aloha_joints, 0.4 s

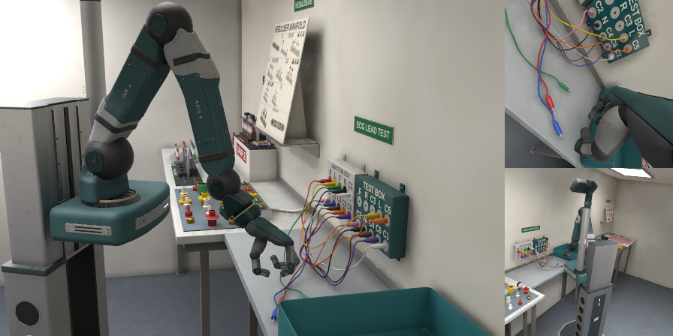R joints 7 24 142 -26 -32, 472 -58 92, 8 -34 -94, 95 31 -2, 11, tips 18 28 107, 17 65 108, 7 44 74. Torso joints 673. Base. Camera 652 -1091 575, -21 95 -22, 98 22 0
[0.128, 0.419, 2.481, -0.459, -0.564, 0.12, 0.018, 0.028, 0.107, 0.017, 0.065, 0.108, 0.007, 0.044, 0.074, 0.673, 0.000, 0.000, 0.000]

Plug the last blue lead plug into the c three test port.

[0.135, 0.659, 2.441, -0.679, -0.529, 0.12, 0.019, 0.029, 0.107, 0.017, 0.065, 0.108, 0.007, 0.044, 0.074, 0.673, 0.000, 0.000, 0.000]
